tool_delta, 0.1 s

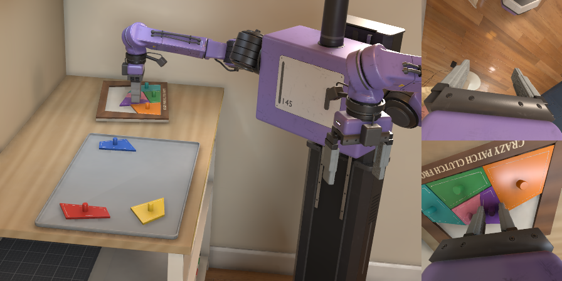R -206 850 2146, 0 100 0, 1 0 -100, 32. L 303 593 1156, 0 100 0, 96 0 29, 94. Camera 1685, 2 42 91, 100 -5 0

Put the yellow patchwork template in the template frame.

R500501495 L500500500
